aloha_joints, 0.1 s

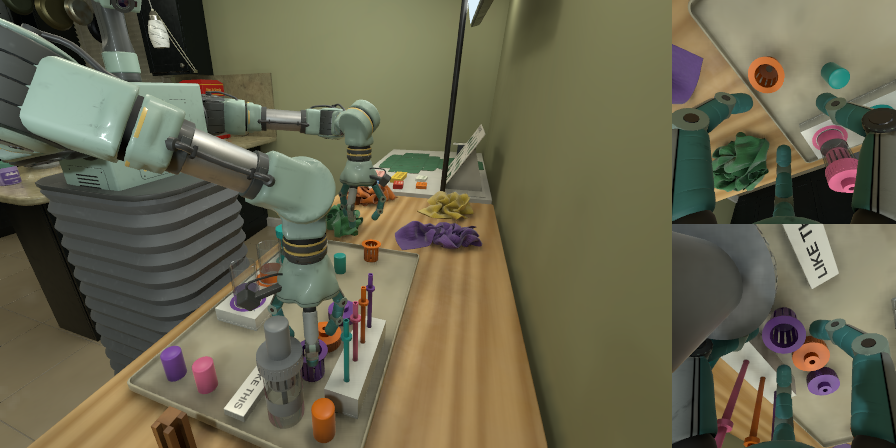R joints 104 28 -127 85 -93 73 89, 556 -202 77, -1 0 -100, -50 87 0, 59, tips 0 -37 146, 32 19 147, -33 19 147. L joints 82 38 -80 100 -135 118 -69, 509 189 130, -1 0 -100, -1 -100 0, 72, tips 0 44 147, 38 -22 146, -38 -22 146. Torso joints 404. Base. Camera 739 -537 431, -35 85 -39, 93 37 -2
[1.431, 0.661, -1.390, 1.742, -2.360, 2.068, -1.209, 0.51, 0.000, 0.044, 0.147, 0.038, -0.022, 0.146, -0.038, -0.022, 0.146, 1.815, 0.495, -2.220, 1.490, -1.630, 1.269, 1.547, 0.41, 0.000, -0.037, 0.146, 0.032, 0.019, 0.147, -0.033, 0.019, 0.147, 0.404, 0.000, 0.000, 0.000]

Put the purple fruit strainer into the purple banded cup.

[1.369, 0.615, -1.391, 1.579, -2.402, 2.003, -1.261, 0.51, 0.000, 0.044, 0.147, 0.038, -0.022, 0.146, -0.038, -0.023, 0.146, 1.817, 0.496, -2.220, 1.493, -1.630, 1.268, 1.549, 0.42, 0.000, -0.037, 0.146, 0.033, 0.019, 0.147, -0.033, 0.019, 0.147, 0.403, 0.000, 0.000, 0.000]
